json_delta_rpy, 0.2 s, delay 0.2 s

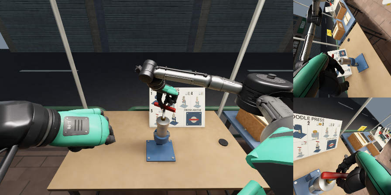R 466 -369 354, 1 -1 -100, 4 -100 1, 12, tips 14 31 124, 25 54 125, 6 63 125, -10 40 63, -21 40 57. L 325 -49 433, 48 -14 -87, 27 96 -1, 11, tips 15 -28 124, 15 -65 125, 6 -43 74, -10 -40 66, -21 -39 60. Base. Head -30 31. Camera 79 -45 700, 74 -43 -52, -50 -86 0

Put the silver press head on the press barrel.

{"right": {"position": {"x": 0.1, "y": 0.3, "z": 3.1}, "rotation": {"roll": 0.0, "pitch": 0.0, "yaw": 9.7}, "grip": 0.16, "thumb": {"thumb_x": -1.1, "thumb_y": -6.3, "thumb_z": 1.1}, "index": {"index_x": 1.3, "index_y": 3.3, "index_z": 1.1}, "middle": {"middle_x": -0.4, "middle_y": 3.8, "middle_z": 1.3}}, "left": {"grip": 0.12}}
